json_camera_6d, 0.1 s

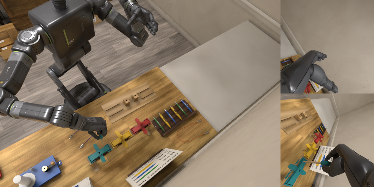R -178 192 838, 16 80 58, 85 -41 34, 6, tips 15 30 124, 16 58 126, 7 45 63, -10 42 56, -22 42 51. L 9 -299 813, -13 85 -52, -98 -18 -6, 96, tips 15 12 123, 21 -106 124, 4 -106 125, -13 -107 122, -28 -104 102. Base. Camera 1142, 10 -50 -86
{"right": {"position": [-0.178, 0.192, 0.838], "rotation": [-0.508, -0.437, 0.742, 0.846, -0.413, 0.337], "gripper": 0.006, "thumb": [0.015, 0.030, 0.124], "index": [0.016, 0.058, 0.126], "middle": [0.007, 0.045, 0.063], "ring": [-0.010, 0.042, 0.056], "little": [-0.022, 0.042, 0.051]}, "left": {"position": [0.009, -0.299, 0.813], "rotation": [0.146, -0.499, -0.854, -0.981, -0.184, -0.060], "gripper": 0.096, "thumb": [0.015, 0.012, 0.123], "index": [0.021, -0.106, 0.124], "middle": [0.004, -0.106, 0.125], "ring": [-0.013, -0.107, 0.122], "little": [-0.028, -0.104, 0.102]}, "base": [0.000, 0.000, 0.000]}

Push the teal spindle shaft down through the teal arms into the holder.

{"right": {"position": [-0.194, 0.220, 0.820], "rotation": [-0.546, -0.414, 0.728, 0.818, -0.450, 0.358], "gripper": 0.000, "thumb": [0.017, 0.046, 0.120], "index": [0.019, 0.041, 0.120], "middle": [0.007, 0.044, 0.063], "ring": [-0.011, 0.043, 0.056], "little": [-0.022, 0.042, 0.051]}, "left": {"position": [0.009, -0.299, 0.813], "rotation": [0.145, -0.500, -0.853, -0.981, -0.184, -0.059], "gripper": 0.096, "thumb": [0.015, 0.012, 0.123], "index": [0.021, -0.106, 0.124], "middle": [0.004, -0.106, 0.125], "ring": [-0.013, -0.107, 0.122], "little": [-0.028, -0.104, 0.102]}, "base": [0.000, 0.000, 0.000]}
